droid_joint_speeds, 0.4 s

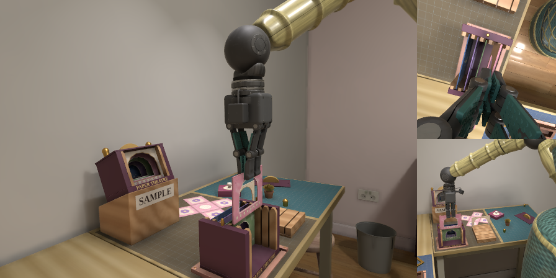R joints 141 -12 39 86 -19 -58 -29, 705 212 200, -1 -1 -100, -97 23 0, 1. Torso joints 536. Camera 578 709 317, 39 -91 -11, -92 -39 -3

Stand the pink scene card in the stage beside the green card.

[-0.10, -0.05, -0.06, 0.06, -0.03, 0.17, 0.02, 1.00, 0.000]
